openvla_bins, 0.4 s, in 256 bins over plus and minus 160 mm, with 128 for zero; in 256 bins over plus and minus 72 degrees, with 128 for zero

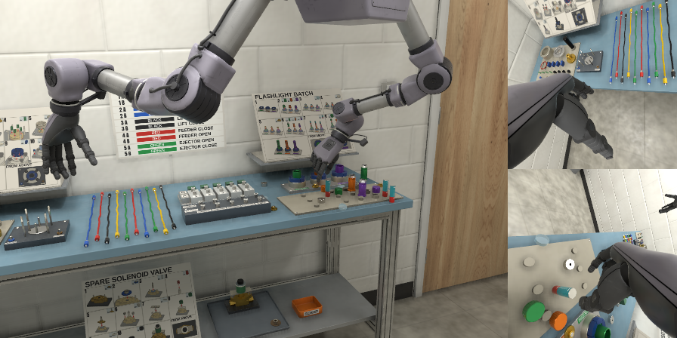R 249 21 1492, -17 78 61, -69 35 -64, 32, tips 15 14 124, 23 78 126, 5 43 74, -11 40 66, -27 38 59. L -423 -5 1001, 35 93 8, 76 -24 -60, 96, tips 15 12 123, 26 -105 124, 5 -106 125, -16 -106 122, -40 -102 103. Base. Camera 1402, -3 -96 -28

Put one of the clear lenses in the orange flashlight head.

160 170 80 132 106 103 85 128 128 128 128 128 128 128 128 128 128 128 128 128 128 128 128 128 128 128 128 128 255 128 128 128 128 128 128 128 128 128 128 128 128 128 128 128 128 128 128
